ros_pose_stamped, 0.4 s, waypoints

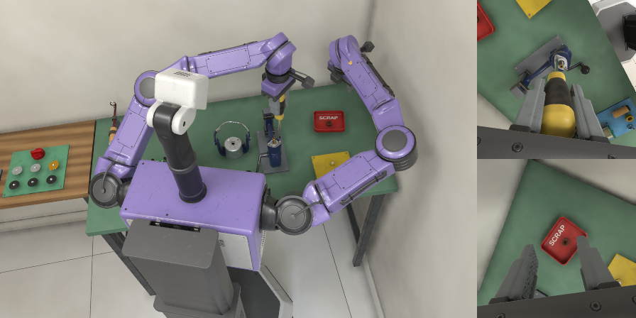R 599 -342 226, 36 -6 -93, -58 -80 -17, 48. L 396 -162 314, -1 0 -100, -88 48 1, 29. Base. Camera -450 -303 1281, 55 19 -82, 20 -98 -9
right_pose: {position: {x: 0.5994, y: -0.3424, z: 0.2263}, orientation: {x: -0.931, y: 0.317, z: -0.181, w: 0.028}}
right_gripper: {position: 0.0484}
left_pose: {position: {x: 0.3963, y: -0.1617, z: 0.3137}, orientation: {x: 0.512, y: -0.859, z: -0.002, w: 0.002}}
left_gripper: {position: 0.0295}
base: {forward: 0.0000, left: 0.0000, turn_left: 0.000}

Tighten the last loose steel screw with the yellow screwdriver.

right_pose: {position: {x: 0.5992, y: -0.3417, z: 0.2266}, orientation: {x: -0.931, y: 0.316, z: -0.182, w: 0.028}}
left_pose: {position: {x: 0.3971, y: -0.1611, z: 0.3058}, orientation: {x: 0.819, y: -0.574, z: -0.001, w: 0.000}}
left_gripper: {position: 0.0002}
base: {forward: -0.0001, left: 0.0000, turn_left: 0.000}
